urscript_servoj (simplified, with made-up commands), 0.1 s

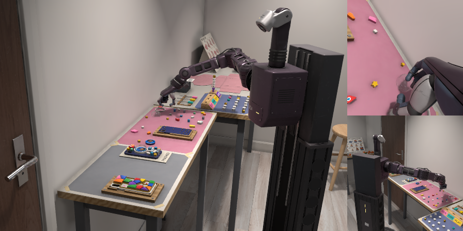R joints 72 105 -94 91 105 -33 -17, 347 -555 879, 0 0 -100, 100 -8 0, 17, tips 14 19 91, 14 60 92, 6 36 62, -8 34 55, -18 33 50. Torso joints 626. Base. Camera 764 1245 1500, -23 -91 -34, -97 24 3
servoj([1.2647, 1.8281, -1.6442, 1.5892, 1.8374, -0.5708, -0.3018])
rq_move(201)
set_thumb([0.014, 0.019, 0.091])
set_index([0.014, 0.060, 0.092])
set_middle([0.006, 0.036, 0.062])
set_ring([-0.008, 0.034, 0.055])
set_little([-0.018, 0.033, 0.050])
set_torso([0.626])
set_base([0.000, 0.000, 0.0000])

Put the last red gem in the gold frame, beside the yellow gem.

servoj([1.2622, 1.8297, -1.6403, 1.5951, 1.8285, -0.5711, -0.2921])
set_thumb([0.014, 0.018, 0.091])
set_index([0.014, 0.059, 0.092])
set_little([-0.018, 0.033, 0.049])
set_base([-0.014, -0.045, -0.0011])
